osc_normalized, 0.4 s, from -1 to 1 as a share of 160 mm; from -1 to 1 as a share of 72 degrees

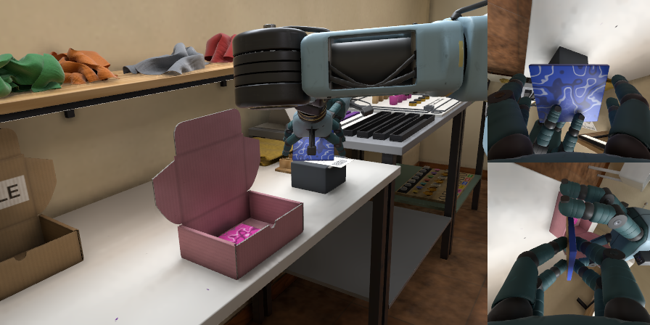R 499 -72 186, 12 79 -60, -33 60 73, 1, tips 19 -7 131, 19 10 131, -19 9 131, -19 -8 131. L 488 -44 164, 32 -63 -71, 89 46 0, 112, tips 18 65 131, 19 -65 131, -19 -65 131, -19 65 131. Base. Camera 10 807 428, 60 -74 -30, -79 -62 -5

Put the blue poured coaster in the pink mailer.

[0.000, 0.000, 0.000, 0.000, 0.000, 0.000, 1.00, 0.000, 0.000, 0.000, 0.000, 0.000, 0.000, 0.000, 0.000, 0.000, 0.000, 0.000, 0.000, 0.000, 0.000, 0.000, 0.000, 0.000, 0.000, -0.76, 0.000, -0.057, 0.001, 0.000, 0.049, 0.001, 0.000, 0.044, 0.001, 0.000, -0.059, 0.001, 0.000, 0.000, 0.000]
